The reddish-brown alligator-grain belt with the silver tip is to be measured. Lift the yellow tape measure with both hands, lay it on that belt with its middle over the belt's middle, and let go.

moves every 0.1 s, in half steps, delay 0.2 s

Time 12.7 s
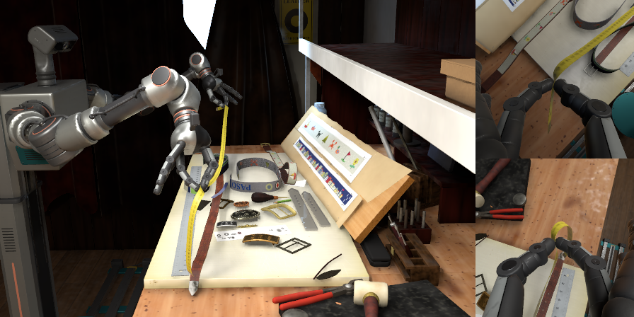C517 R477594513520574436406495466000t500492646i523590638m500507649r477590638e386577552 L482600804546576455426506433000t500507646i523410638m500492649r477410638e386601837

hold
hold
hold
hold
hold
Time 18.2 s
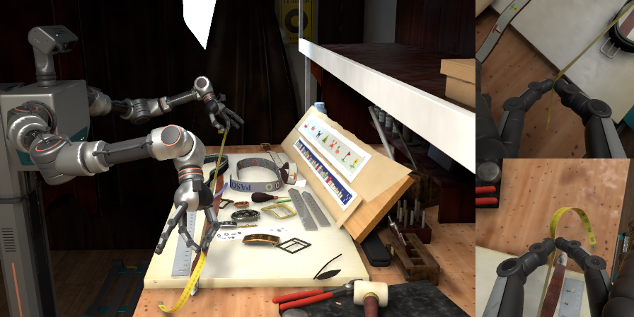C517 R476628507514579440404495471000t500492646i523590638m500507649r477590638e385589552 L482628808542579455423505437000t500507646i523410638m500492649r477410638e380612837

R494550501 L499552490
R494560499 L500564486
R494562501 L500562486
R494554501 L499554488
R496542500 L499546490
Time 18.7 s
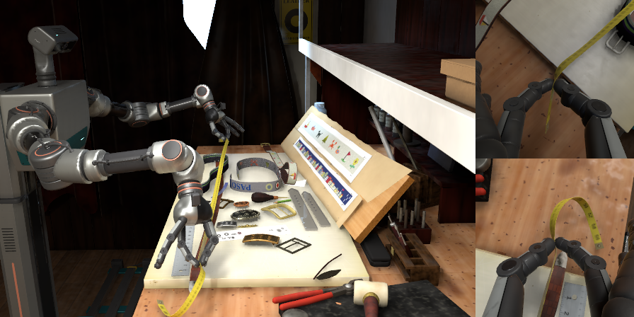C517 R475641507514579440404495471000t500492646i523590638m500507649r477590638e383594551 L482641805542579455423505437000t500507646i523410638m500492649r477410638e378617837

R496534500 L499538492
R496530502 L499530494
R498516500 L500518496
R500504500
hold
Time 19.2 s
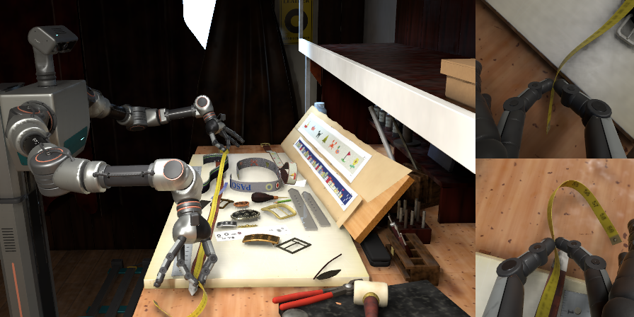C517 R474650507514579440404495471000t500492646i523590638m500507649r477590638e383597551 L482651803542579455423505437000t500507646i523410638m500492649r477410638e376621836

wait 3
Rt500506498i500501500m500490496r500501500 Lt500495497i500499500m500511495r500499500
Rt500499499i500504497m500499497r500504497 Lt500502499i500496497m500502497r500496497
Rt500487500i500508494m500512499r500508494 Lt500514499i500491494m500489498r500491494
Rt500479499i500510492m500520498r500510492 Lt500521499i500490492m500481498r500490492
Rt500480499i500509493m500520499r500509493 Lt500521499i500491493m500480499r500491493
Lt500514500
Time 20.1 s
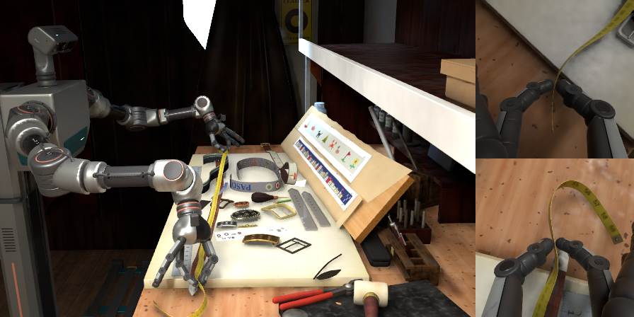C517 R474650507514579440404495471014t500484646i523597633m500515647r477597634e383597551 L482651803542579455423505437013t500516645i523402633m500485647r477402633e376621836

Rm500506500 Lt500507500m500494500
Rt500497500
hold
Lt500502500
hold
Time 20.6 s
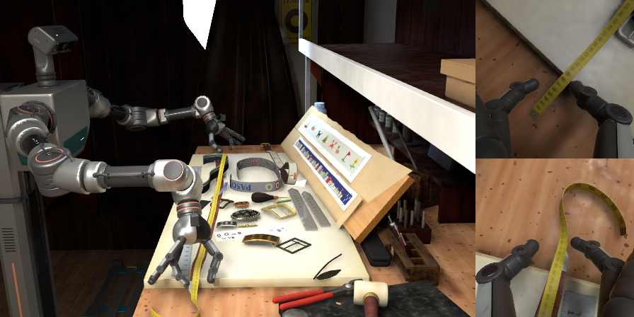C517 R474650507514579440404495471040t500470645i523603629m500528647r477603629e383597551 L482650803542579455423505437038t500528645i523397629m500472647r477397629e376620836

Lt500503500
R500496500 L500496500
R500482500 L498480500
R498464500 L498462500
R494446499 L494448501t500499500
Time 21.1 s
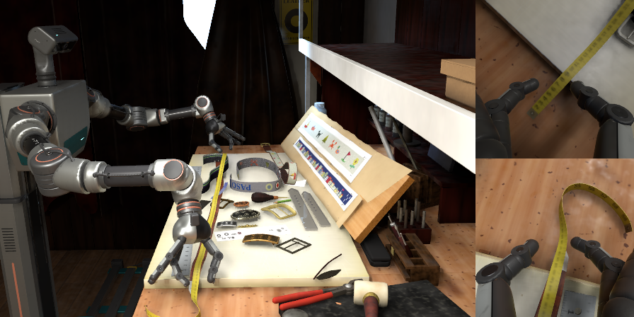C517 R474648507514579440404495471040t500470645i523603629m500528647r477603629e383596551 L482649803542579455423505437040t500530645i523397629m500472647r477397629e377620836

R488436499 L488438499t500499500
R474428501 L474426499
R462422500 L462422500
R458424499 L458424501
R458434499 L460432501
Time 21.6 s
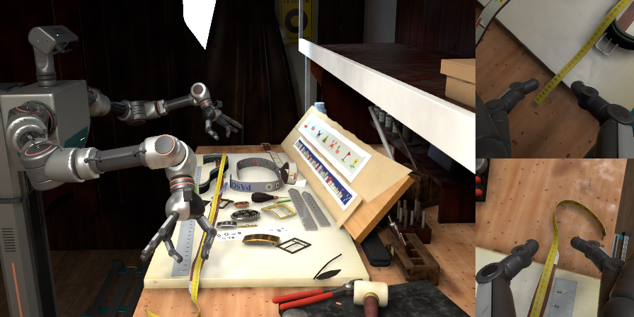C517 R468630508514579440405495471040t500470645i523603629m500528647r477603629e377590547 L476631803542579455423505437040t500530645i523397629m500472647r477397629e374612840

R466444500 L466446500
R474454501 L472454501
R476460501 L476460501
R478468501 L480468500
R488482499 L488482499
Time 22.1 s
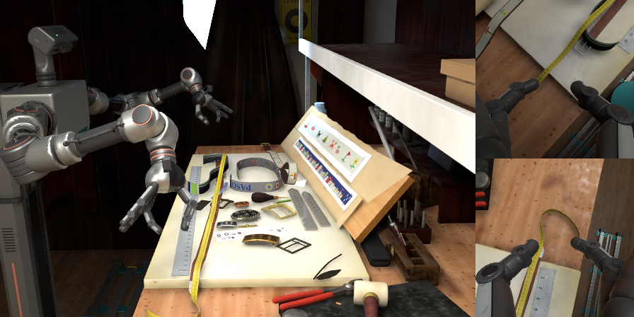C517 R459615508514579440405495471040t500470645i523603629m500528647r477603629e369585543 L467615803542579455423505437040t500530645i523397629m500472647r477397629e369605845

hold
L502500500
hold
hold
hold
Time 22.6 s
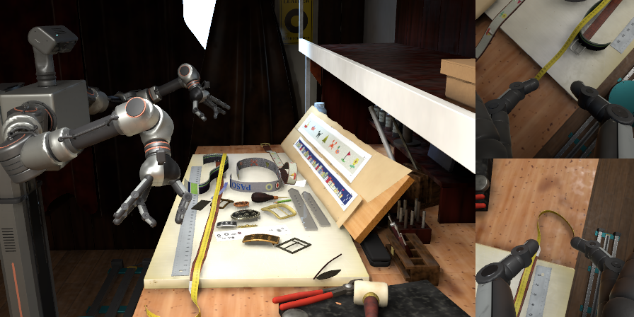C517 R458612508514579440404495471040t500470645i523603629m500528647r477603629e368585543 L466613803542579455423505437040t500530645i523397629m500472647r477397629e369604845

hold
hold
hold
hold
hold
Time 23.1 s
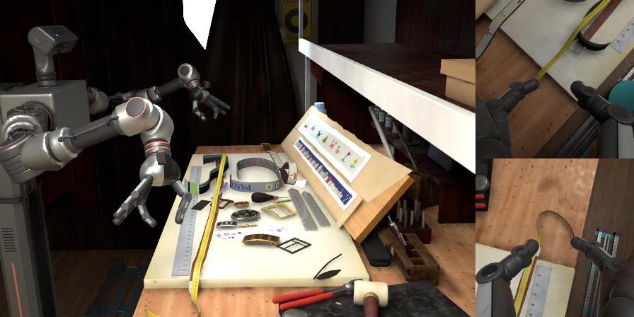C517 R457612508514579440404495471040t500470645i523603629m500528647r477603629e368585543 L466613803542579455423505437040t500530645i523397629m500472647r477397629e369604845

hold
hold
hold
hold
hold
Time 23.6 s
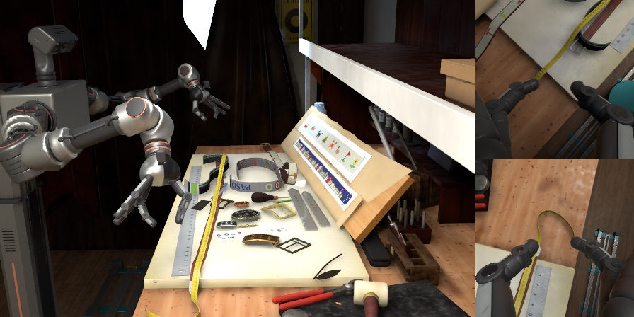C517 R457612508514579440404495471040t500470645i523603629m500528647r477603629e368585543 L466613803542579455423505437040t500530645i523397629m500472647r477397629e369604845

hold
hold
hold
hold
hold
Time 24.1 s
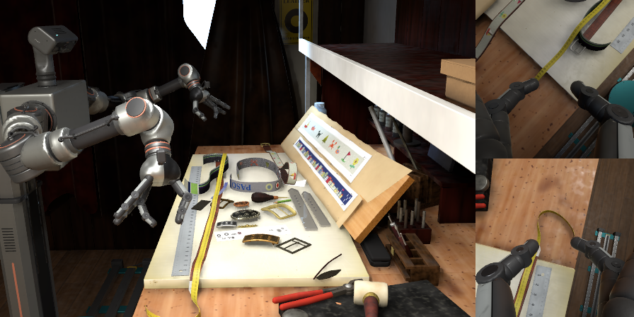C517 R457612508514579440404495471040t500470645i523603629m500528647r477603629e368585543 L466613803542579455423505437040t500530645i523397629m500472647r477397629e369604845

done
